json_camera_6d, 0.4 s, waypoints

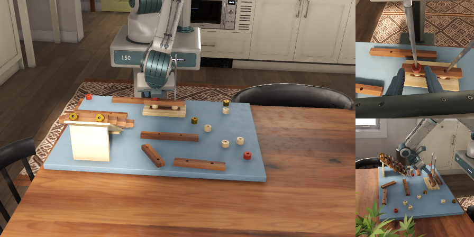R -77 -85 1277, -10 28 96, 99 -3 12, 38. Camera 1402, 3 -88 -48
{"arm": {"position": [-0.077, -0.085, 1.277], "rotation": [-0.061, -0.960, 0.272, 0.993, -0.030, 0.116], "gripper": 0.038}}

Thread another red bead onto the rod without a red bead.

{"arm": {"position": [-0.125, -0.099, 1.261], "rotation": [-0.062, -0.960, 0.274, 0.993, -0.030, 0.117], "gripper": 0.038}}
